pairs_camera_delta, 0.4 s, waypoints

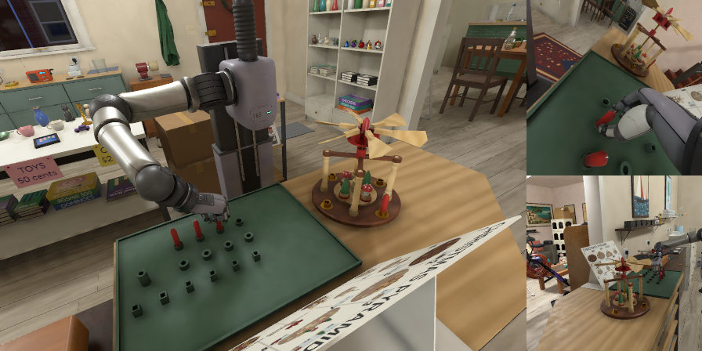R -118 110 639, 1 68 74, 98 -16 14, 12, tips 12 21 105, 12 54 106, 5 37 62, -8 34 55. Base. Camera 485, -7 -84 -54

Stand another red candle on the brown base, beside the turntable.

position x=+0 y=+3 z=+3 grip=-12 thumb thumb_x=+0 thumb_y=+7 thumb_z=+0 index index_x=+1 index_y=-10 index_z=+0 middle middle_x=+0 middle_y=+0 middle_z=+0 ring ring_x=+0 ring_y=+0 ring_z=+0 | base forward=+0 left=+0 turn_left=+0.0
